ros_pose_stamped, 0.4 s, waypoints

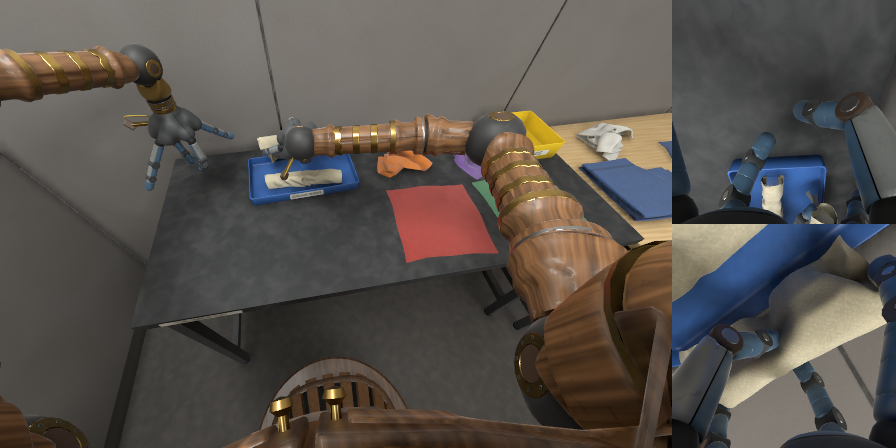R 867 -15 100, 82 2 -57, 56 20 81, 27, tips 0 -19 179, 116 -1 176, -1 27 180, -118 0 176. L 805 311 105, 0 0 -100, 72 69 0, 36, tips 0 28 179, 146 0 158, 0 -28 179, -144 0 159. Base. Head -10 54. Camera 112 -11 653, 57 -10 -81, -17 -99 0
right_pose: {position: {x: 0.8670, y: -0.0148, z: 0.1000}, orientation: {x: 0.556, y: 0.691, z: 0.299, w: 0.353}}
right_gripper: {position: 0.0266}
right_thumb: {thumb_x: 0.0000, thumb_y: -0.0191, thumb_z: 0.1794}
right_index: {index_x: 0.1157, index_y: -0.0015, index_z: 0.1765}
right_middle: {middle_x: -0.0013, middle_y: 0.0270, middle_z: 0.1804}
right_ring: {ring_x: -0.1176, ring_y: -0.0002, ring_z: 0.1761}
left_pose: {position: {x: 0.8048, y: 0.3113, z: 0.1048}, orientation: {x: 0.394, y: 0.919, z: 0.001, w: 0.000}}
left_gripper: {position: 0.0359}
left_thumb: {thumb_x: 0.0000, thumb_y: 0.0277, thumb_z: 0.1786}
left_index: {index_x: 0.1456, index_y: -0.0001, index_z: 0.1579}
left_middle: {middle_x: -0.0002, middle_y: -0.0278, middle_z: 0.1786}
left_ring: {ring_x: -0.1443, ring_y: 0.0001, ring_z: 0.1592}
base: {forward: 0.0000, left: 0.0000, turn_left: 0.000}
head: {pan: -0.172, tilt: 0.942}

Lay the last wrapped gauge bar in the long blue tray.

right_pose: {position: {x: 0.8709, y: -0.0155, z: 0.0960}, orientation: {x: 0.554, y: 0.690, z: 0.302, w: 0.355}}
right_gripper: {position: 0.0127}
right_thumb: {thumb_x: 0.0000, thumb_y: 0.0092, thumb_z: 0.1610}
right_index: {index_x: 0.1161, index_y: -0.0002, index_z: 0.1772}
right_middle: {middle_x: 0.0003, middle_y: -0.0149, middle_z: 0.1528}
right_ring: {ring_x: -0.1159, ring_y: 0.0002, ring_z: 0.1768}
left_pose: {position: {x: 0.8042, y: 0.3116, z: 0.1057}, orientation: {x: 0.395, y: 0.919, z: 0.002, w: 0.002}}
left_thumb: {thumb_x: 0.0000, thumb_y: 0.0272, thumb_z: 0.1789}
left_index: {index_x: 0.1462, index_y: -0.0001, index_z: 0.1580}
left_middle: {middle_x: -0.0004, middle_y: -0.0283, middle_z: 0.1787}
left_ring: {ring_x: -0.1460, ring_y: 0.0001, ring_z: 0.1576}
base: {forward: 0.0000, left: 0.0001, turn_left: 0.000}
